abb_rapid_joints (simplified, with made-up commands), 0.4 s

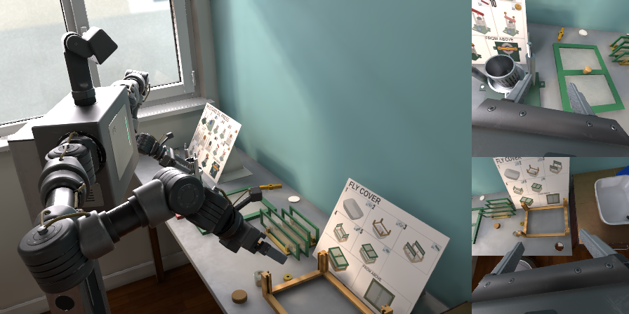R joints 89 80 -76 116 -60 4 -86, 525 -413 383, 55 38 -75, 57 -82 0, 110. L joints 42 91 -146 129 75 -22 -122, 240 533 153, 76 14 -63, 17 -98 -1, 70. Torso joints 855. Base. Camera 498 -1289 1002, -2 91 -41, 100 -1 -7
T_ROB_R: MoveAbsJ [88.8,80.3,-75.9,116.1,-59.8,3.9,-85.8], v10, fine, tool0;
T_ROB_R: g_MoveTo 110.0;
T_ROB_L: MoveAbsJ [41.9,90.6,-146.3,129.4,74.7,-21.6,-122.1], v10, fine, tool0;
T_ROB_L: g_MoveTo 70.4;
Set_torso [854.9];
Set_base [0.0,0.0,0.0];

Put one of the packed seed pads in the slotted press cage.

T_ROB_R: MoveAbsJ [88.9,80.1,-75.8,115.9,-59.9,4.0,-85.8], v10, fine, tool0;
T_ROB_L: MoveAbsJ [22.3,80.4,-120.0,131.2,68.6,-26.5,-134.6], v300, fine, tool0;
Set_torso [854.0];
Set_base [-0.1,0.0,0.0];
